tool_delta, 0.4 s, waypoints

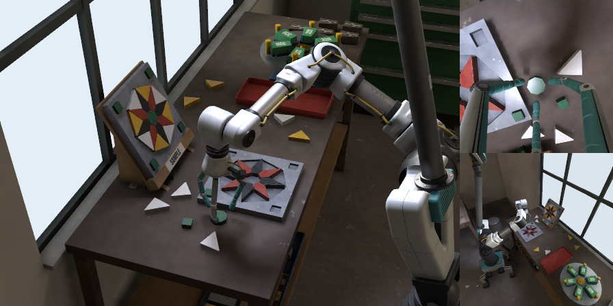R -40 1134 1208, 0 100 0, -94 0 -34, 59, tips 0 -36 199, 31 18 199, -31 18 200. Base. Camera 1974, -1 61 79, 100 1 0

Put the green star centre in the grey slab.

R500501520500500500499t500500500i500500500m500500500 B500500500
